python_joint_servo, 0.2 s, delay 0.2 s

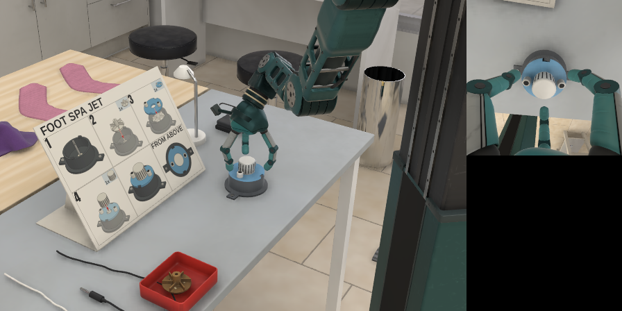R joints 85 28 59 38 -101 71, 181 -417 77, 1 0 -100, -90 -44 0, 89, tips 0 -53 152, 46 26 152, -46 27 152. Torso joints 811. Base. Camera 441 981 899, -14 -86 -50, -99 15 2
arm.servo_j([1.491, 0.482, 1.026, 0.660, -1.755, 1.237])
arm.gripper.move(0.089)
arm.move_thumb(0.000, -0.053, 0.152)
arm.move_index(0.046, 0.026, 0.152)
arm.move_middle(-0.046, 0.027, 0.152)
torso.move(0.811)
base.move(0.000, 0.000, 0.000)

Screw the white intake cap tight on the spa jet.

arm.servo_j([1.497, 0.437, 1.234, 0.693, -1.860, 1.337])
arm.gripper.move(0.090)
arm.move_index(0.046, 0.027, 0.152)
